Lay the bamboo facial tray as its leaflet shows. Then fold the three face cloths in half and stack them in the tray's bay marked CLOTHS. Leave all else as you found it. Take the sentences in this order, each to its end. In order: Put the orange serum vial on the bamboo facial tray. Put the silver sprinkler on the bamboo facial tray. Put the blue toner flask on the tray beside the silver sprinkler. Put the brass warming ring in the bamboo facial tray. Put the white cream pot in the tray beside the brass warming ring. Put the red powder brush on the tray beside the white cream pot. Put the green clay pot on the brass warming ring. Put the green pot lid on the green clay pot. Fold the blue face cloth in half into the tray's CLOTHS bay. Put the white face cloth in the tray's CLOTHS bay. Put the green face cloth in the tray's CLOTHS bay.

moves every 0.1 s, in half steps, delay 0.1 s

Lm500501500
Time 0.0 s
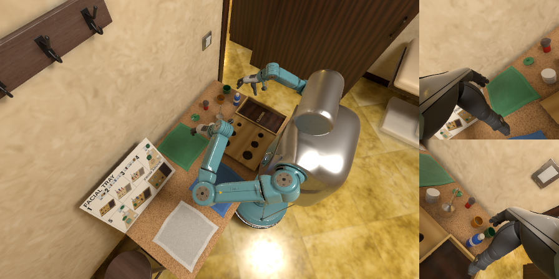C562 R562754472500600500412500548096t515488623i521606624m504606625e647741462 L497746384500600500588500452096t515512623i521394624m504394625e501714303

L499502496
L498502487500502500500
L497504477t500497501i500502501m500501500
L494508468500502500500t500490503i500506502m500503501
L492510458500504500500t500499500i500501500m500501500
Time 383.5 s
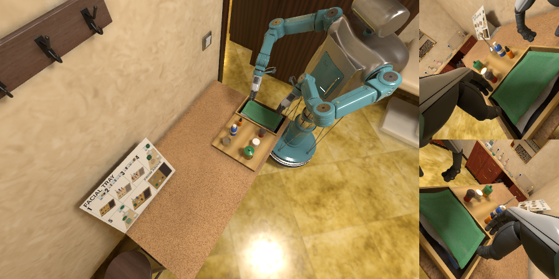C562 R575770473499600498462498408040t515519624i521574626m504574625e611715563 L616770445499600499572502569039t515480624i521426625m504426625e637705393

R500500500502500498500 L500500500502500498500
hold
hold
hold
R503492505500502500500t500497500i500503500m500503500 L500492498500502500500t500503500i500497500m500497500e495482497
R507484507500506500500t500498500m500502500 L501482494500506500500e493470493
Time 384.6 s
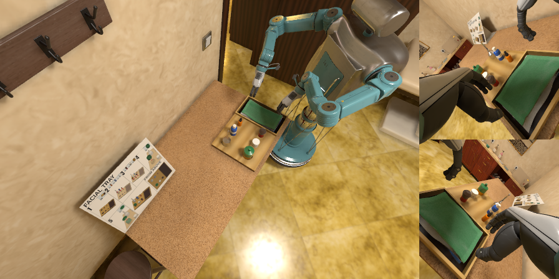C562 R578760478500600500449499414052t515513624i521581626m504581625e611712569 L616760443500600500581500558053t515487624i521419625m504419625e638694386

R528454524500530498500t500498500i500501500m500501500 L497454477500530500500t500501500i500498500m500499500
R532464525500532498500t500494500i500506500m500506500 L495462473500532500500t500506500i500494500m500494500
R532470523500532500500t500498500i500502500m500502500 L493470472500532500500t500502500i500499500m500499500e536456446
R535474519502532500500t500493500i500508500m500508500e500492508 L491472474500532500500t500507500i500493500m500493500e539462449
R537472518500532500500t500498500i500502500m500502500 L489472475500532500500t500502500i500499500m500498500e542468454
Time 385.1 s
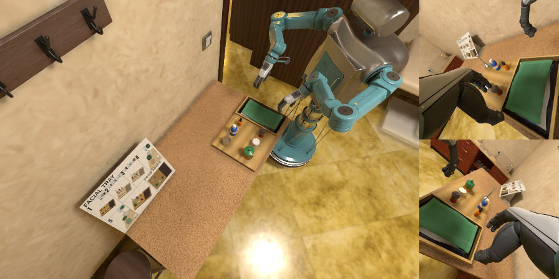C562 R586749484500600500427500432064t515507624i521586626m504587625e613709573 L615749436500600500594500533064t515493624i521413625m504413625e646683372

R534474515500530498500t500493500i500507500m500507500 L488476477500528498500t500507500i500493500m500493500
R530480514500526498500t500497500i500502500m500502500 L488480479500524498500t500502500i500498500m500498500
R527484510502520500500t500492500i500508500m500508500 L489482485500520500500t500507500i500493500m500493500
R523486507502516500500t500497500i500503500m500503500 L492486488500518500500t500502500i500498500m500498500
R517488506500512498500t500492500i500507500m500508500 L493490493500514500500t500507500i500493500m500493500
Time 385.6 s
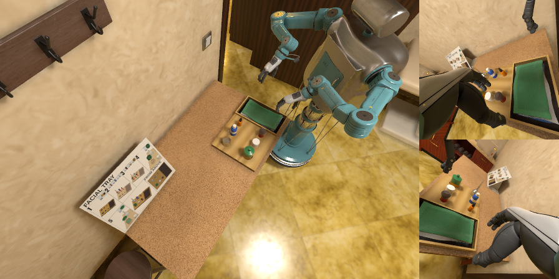C562 R594744487500600500413500450077t515501625i521593626m504593626e612709572 L612744431500600500599500511076t515499624i521407625m504407625e654678365

R511492504500510500500t500490499i500509499m500510500 L495492495500508500500t500510499i500491499m500490500
Rt500490498i500509498 L496496497500504500500t500511499i500490499m500489500
Rm500506500
R500500500
hold
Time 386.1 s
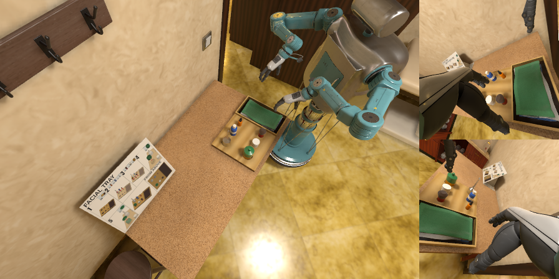C562 R596742488500600500410500456096t515489623i521603625m504605626e611709571 L611742430500600500600500504096t515511623i522395624m504395626e657677362

hold
hold
hold
hold
hold
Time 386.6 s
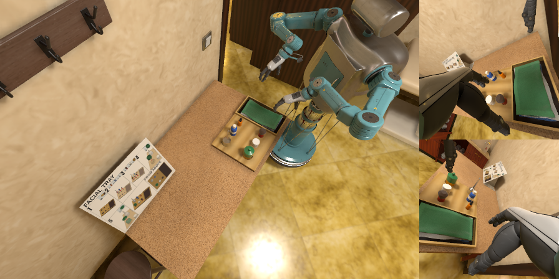C562 R596742488500600500410500456096t515488623i521602625m504606626e611709571 L611742430500600500600500504096t515512623i522395624m504394626e657677362

hold
hold
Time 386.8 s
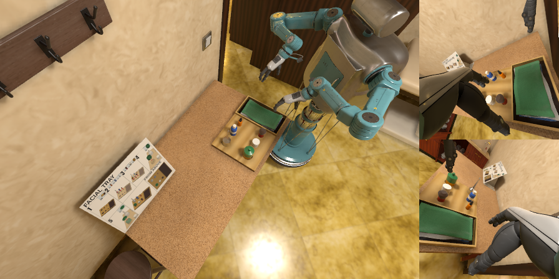C562 R596742488500600500410500456096t515488623i521602625m504606626e611709571 L611742430500600500600500504096t515512623i522395624m504394626e657677362

hold
hold
hold
hold
hold
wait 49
done
